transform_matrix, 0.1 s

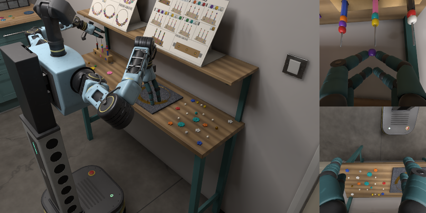R 250 -349 1072, 0 0 -100, 0 100 0, 112, tips 19 -66 131, 19 66 131, -19 66 131, -19 -66 131. L 600 564 989, 83 -11 -55, 13 99 0, 10, tips 18 12 131, 19 -14 131, -19 -8 129, -19 8 129. Base. Camera -362 -1108 1706, 55 60 -58, 74 -67 1
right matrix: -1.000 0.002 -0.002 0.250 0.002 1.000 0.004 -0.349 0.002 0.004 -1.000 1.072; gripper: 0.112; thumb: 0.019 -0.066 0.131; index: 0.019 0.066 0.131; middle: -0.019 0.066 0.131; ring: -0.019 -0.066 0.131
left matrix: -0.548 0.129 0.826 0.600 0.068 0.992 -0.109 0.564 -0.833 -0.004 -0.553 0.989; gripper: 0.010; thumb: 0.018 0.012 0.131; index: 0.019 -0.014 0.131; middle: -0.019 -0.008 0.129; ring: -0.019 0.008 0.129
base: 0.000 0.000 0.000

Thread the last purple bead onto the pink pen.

right matrix: -1.000 0.002 -0.003 0.251 0.002 1.000 0.002 -0.350 0.003 0.002 -1.000 1.072
left matrix: -0.523 0.274 0.807 0.600 0.148 0.962 -0.230 0.570 -0.839 -0.001 -0.544 0.987; gripper: 0.000; thumb: 0.018 0.009 0.129; index: 0.019 -0.010 0.129
